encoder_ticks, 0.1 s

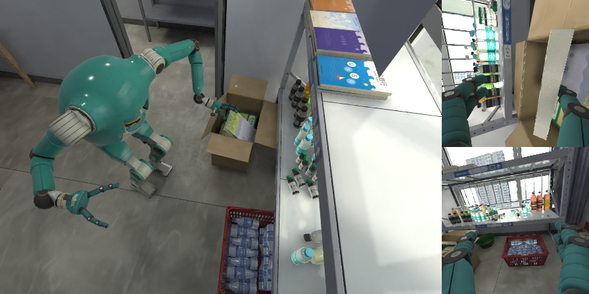R joints -12 15 55 138 120 -52 31, 331 -387 768, 91 41 -7, 40 -91 -8, 126, tips 0 -75 146, 12 74 147, -12 74 147. L joints 19 84 -42 118 -47 -60 128, 462 442 541, 92 18 -36, -35 -6 -93, 115, tips 0 76 144, 12 -56 147, -12 -55 147. Torso joints 232. Base. Camera 827 -456 1592, -25 51 -83, 89 46 2
1913,2216,2678,3613,3411,1460,2402,126,0,-75,146,12,74,147,-12,74,147,2263,2998,1571,3396,1514,1365,3506,115,0,76,144,12,-56,147,-12,-55,147,232,0,0,2048

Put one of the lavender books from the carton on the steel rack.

1914,2216,2678,3613,3411,1460,2402,126,0,-75,146,12,74,147,-12,74,147,2275,3002,1568,3392,1552,1387,3485,101,0,73,146,12,-46,147,-12,-43,147,232,0,0,2048
